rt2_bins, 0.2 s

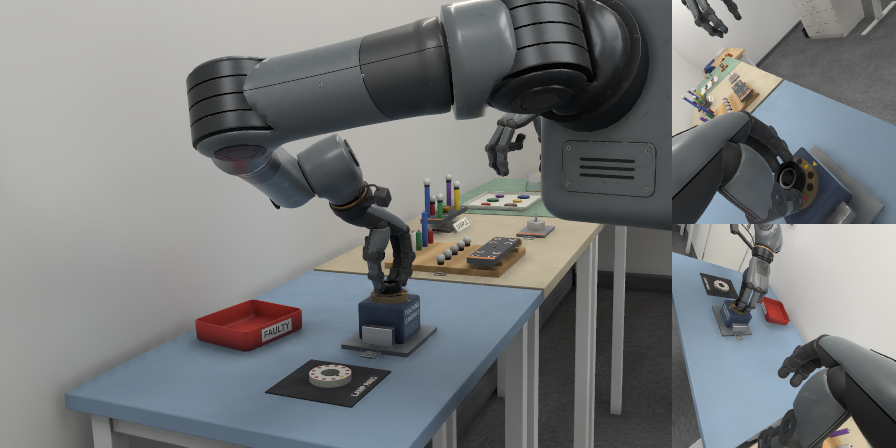R 431 -372 238, 0 2 -100, 60 80 2, 62, tips 17 8 124, 27 86 125, 6 86 125, -13 40 67. L 467 -24 99, 0 -1 -100, -5 100 -1, 31, tips 17 -24 123, 26 -71 124, 6 -71 124, -14 -43 57. Base. Camera -289 897 420, 67 -72 -19, -73 -68 -4

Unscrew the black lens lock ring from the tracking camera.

0 128 128 128 128 128 128 90 128 128 128 128 128 128 128 128 128 128 128 128 128 128 128 128 129 125 209 125 152 135 129 116 131 128 118 132 128 128 128 128 128 128
